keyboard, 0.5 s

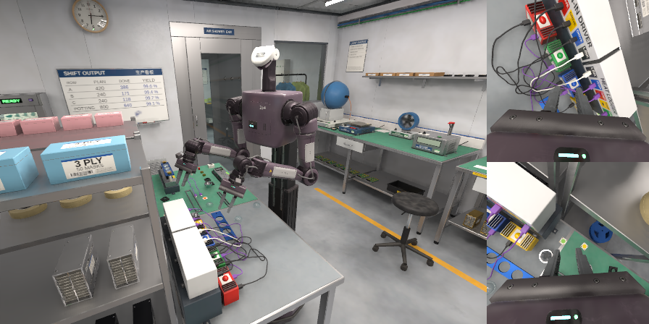R -352 557 1132, -35 88 -30, -88 -21 43, 30. L -93 556 872, -39 88 -25, -92 -37 12, 30. Base. Camera 790, -1 36 93, 100 2 0

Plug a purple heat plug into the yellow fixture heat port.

R> a1 w1 L> a1 w1 B -47 -136 -8.6
